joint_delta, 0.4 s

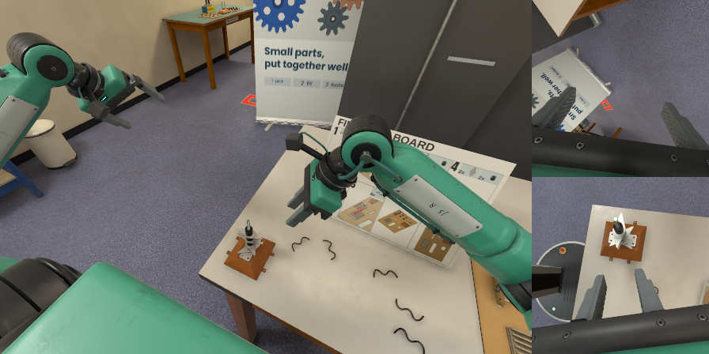R joints 68 12 -63 112 -96 92 -13, 425 108 992, -15 43 -89, 96 29 -3, 37. L joints -15 73 47 118 80 -85 62, 490 550 1095, 65 -6 -76, -54 67 -51, 110. Torso joints 591. Base. Camera 129 37 1385, 65 30 -70, 42 -91 0

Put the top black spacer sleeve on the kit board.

R483424473420501455381500 L500501500501500500501500 B500500500
